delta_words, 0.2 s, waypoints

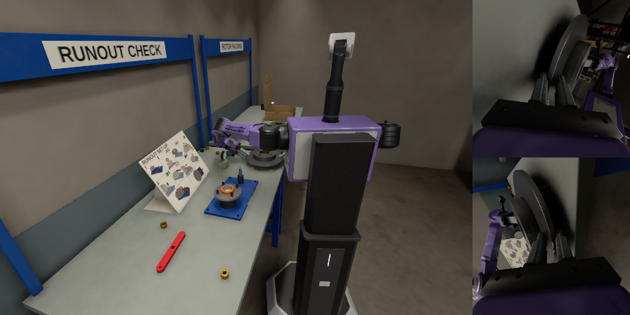R 268 666 1340, -85 49 19, 48 87 -12, 22. L 44 664 1395, 85 49 -20, 48 -87 -10, 20. Base. Camera 1551, -2 43 90, 100 4 0

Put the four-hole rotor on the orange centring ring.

R left 4 up 49 away 1 tipright 1 close 10 L right 5 up 48 near 1 tipaway 0 close 10 B500500500
